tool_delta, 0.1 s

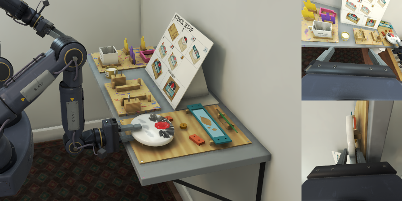R -55 808 1303, 96 0 28, 0 100 0, 28. L -384 650 1814, 81 58 -7, 9 -24 -97, 110. Base. Camera 838, -1 47 88, 100 1 0

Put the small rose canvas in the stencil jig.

R500500500500500500472 L500500500 B500500500
